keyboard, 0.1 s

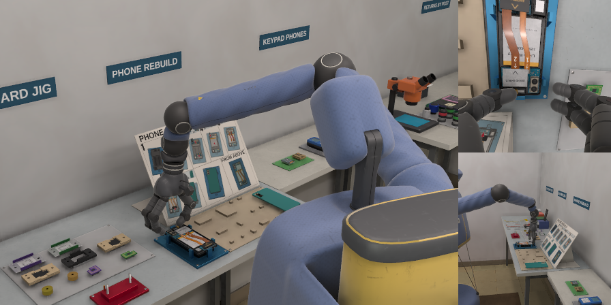R -170 891 1500, -9 99 -9, -72 -12 -68, 56, tips 0 -41 164, 15 38 167, -15 38 166. Base. Camera 935, 0 40 92, 100 -1 0

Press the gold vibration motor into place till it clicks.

> s1 x1
